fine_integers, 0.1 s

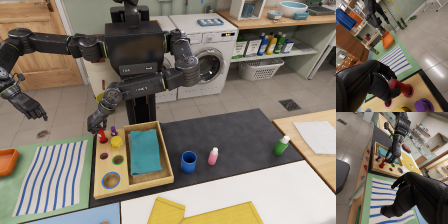R 332 -439 172, 0 0 -100, 57 82 0, 33, tips 13 8 104, 13 70 105, 6 37 62, -8 34 55, -18 33 50. L 394 -213 106, 2 1 -100, -19 98 1, 19, tips 13 -22 104, 20 -53 105, 5 -54 105, -8 -36 47, -18 -35 43. Base. Camera 974 -54 715, -71 18 -69, 23 97 2
33208,-43855,17183,9417,29958,24,3280,1273,811,10442,1275,7036,10520,558,3666,6243,-848,3413,5534,-1815,3280,5022,39396,-21340,10575,-3043,31039,135,1857,1318,-2216,10426,2035,-5285,10487,540,-5380,10502,-815,-3608,4680,-1838,-3489,4252,0,0,0

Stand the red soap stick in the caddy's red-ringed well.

33197,-43860,17184,9417,29955,17,3275,1285,754,10446,1269,7068,10528,559,3667,6253,-853,3413,5538,-1793,3282,5033,39427,-21226,10090,-3044,31040,139,399,1395,-3629,10025,1928,-4734,10321,502,-4517,10140,-824,-3564,4695,-1811,-3491,4249,-1,4,-2
